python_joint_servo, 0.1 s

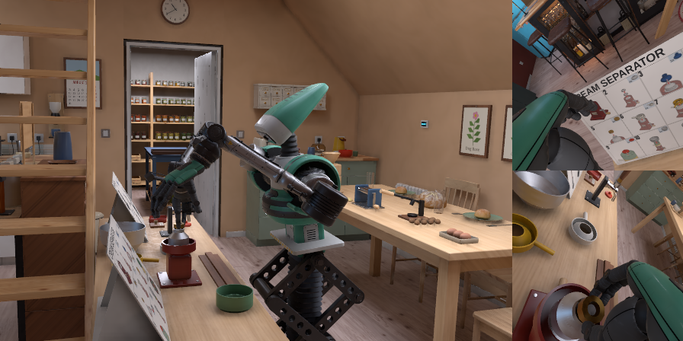R joints 126 -4 -118 77 122 -107 172, 437 7 204, 0 2 -100, -25 -97 -2, 29, tips 16 26 124, 23 71 125, 6 69 124, -10 43 56, -22 41 51. L joints 82 79 -45 109 74 -90 36, 489 391 330, 0 0 -100, -98 -20 0, 96, tips 15 12 123, 21 -106 124, 4 -106 125, -13 -107 122, -28 -104 102. Torso joints 243. Base. Camera 627 1655 598, -26 -96 -12, -96 26 2
right.servo_j([2.199, -0.070, -2.054, 1.344, 2.126, -1.872, 3.001])
right.gripper.move(0.029)
right.move_thumb(0.016, 0.026, 0.124)
right.move_index(0.023, 0.071, 0.125)
right.move_middle(0.006, 0.069, 0.124)
right.move_ring(-0.010, 0.043, 0.056)
right.move_little(-0.022, 0.041, 0.051)
left.servo_j([1.424, 1.381, -0.779, 1.900, 1.285, -1.575, 0.626])
left.gripper.move(0.096)
left.move_thumb(0.015, 0.012, 0.123)
left.move_index(0.021, -0.106, 0.124)
left.move_middle(0.004, -0.106, 0.125)
left.move_ring(-0.013, -0.107, 0.122)
left.move_little(-0.028, -0.104, 0.102)
torso.move(0.243)
base.move(0.000, 0.000, 0.000)

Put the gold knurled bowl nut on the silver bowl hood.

right.servo_j([2.188, -0.082, -2.057, 1.311, 2.131, -1.875, 2.990])
right.gripper.move(0.013)
right.move_thumb(0.020, 0.043, 0.119)
right.move_index(0.021, 0.056, 0.122)
right.move_middle(0.007, 0.060, 0.122)
right.move_little(-0.021, 0.041, 0.052)
left.servo_j([1.422, 1.376, -0.782, 1.892, 1.281, -1.572, 0.623])
base.move(0.000, 0.000, -0.001)
